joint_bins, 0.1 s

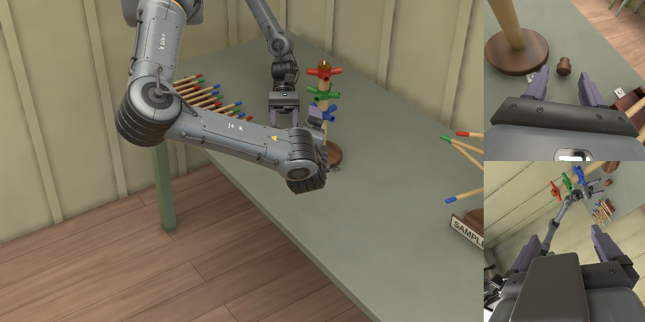R joints -35 72 7 105 -47 57 126, 309 -307 331, 11 98 -18, -33 -13 -93, 94. L joints 29 46 -88 78 -21 31 -167, 293 128 44, -5 -87 -50, -100 6 0, 54. Torso joints 538. Base. Camera 167 -1527 1156, 0 80 -59, 100 -2 -3

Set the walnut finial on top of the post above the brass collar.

128 128 128 128 128 128 128 255 128 124 127 125 129 127 128 146 128 128 128 128
